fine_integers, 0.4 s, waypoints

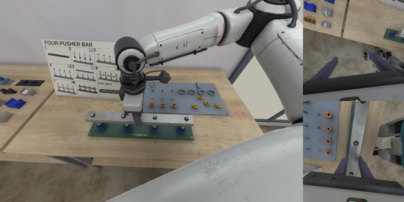R 371 -58 104, 0 0 -100, -92 38 0, 40. L 392 442 257, 0 0 -100, 0 -100 0, 128. Base. Head -20 50. Camera 143 -27 479, 60 -22 -77, -34 -94 0
37144,-5848,10404,-17435,26120,27,3984,39202,44235,25661,31415,-2,-6,12800,0,0,0,-3494,8714

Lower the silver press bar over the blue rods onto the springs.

37172,-5853,10319,-17440,26121,19,2970,39138,44252,25673,31414,-2,1,12800,-1,5,2,-3474,8711
